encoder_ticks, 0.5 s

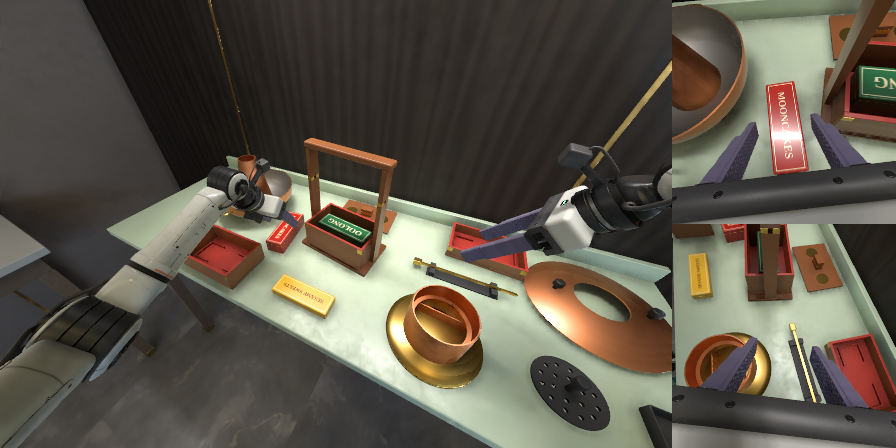R joints 49 92 -43 121 -81 60 -7, 449 -333 197, 47 34 -82, 59 -81 0, 80. L joints 58 14 -41 65 -141 72 5, 711 109 82, 52 -24 -82, -41 -91 0, 80. Torso joints 346. Base. Head -6 40. Camera 154 -8 525, 76 -8 -64, -10 -100 0
2611,3100,1561,3429,1125,2730,1966,80,2706,2203,1587,2786,447,2867,2106,80,346,0,0,2048,1984,2504

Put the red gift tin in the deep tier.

2611,3100,1561,3429,1125,2730,1966,80,2701,2163,1569,2665,442,2770,2067,80,346,0,0,2048,1984,2504
